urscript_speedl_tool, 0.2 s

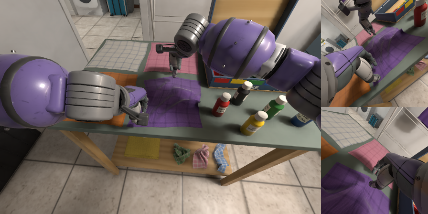R 54 352 463, 0 100 2, -8 -2 100, 27, tips 15 26 125, 21 68 126, 4 68 125, -12 69 122. L -65 353 244, 1 100 1, -26 1 -97, 30, tips 15 -25 125, 21 -70 126, 4 -69 126, -12 -69 122. Base. Head 5 52. Camera 393, 0 79 62, 100 0 0

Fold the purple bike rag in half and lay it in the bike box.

speedl(in_tool([-0.033, -0.044, -0.033, 0.00, 0.00, 0.13]), a=5) # right
rq_move(104) # right
set_thumb([0.000, -0.057, 0.000]) # right
set_index([0.000, 0.053, 0.000]) # right
set_middle([0.000, 0.044, 0.005]) # right
set_ring([0.000, 0.031, 0.000]) # right
speedl(in_tool([-0.003, -0.032, -0.031, -0.01, -0.02, -0.11]), a=5) # left
rq_move(98) # left
set_thumb([0.000, 0.057, 0.000]) # left
set_index([0.000, -0.054, 0.000]) # left
set_middle([0.000, -0.044, 0.000]) # left
set_ring([0.000, -0.075, 0.000]) # left
set_base([0.000, 0.000, 0.00])
set_head([0.00, 0.00])
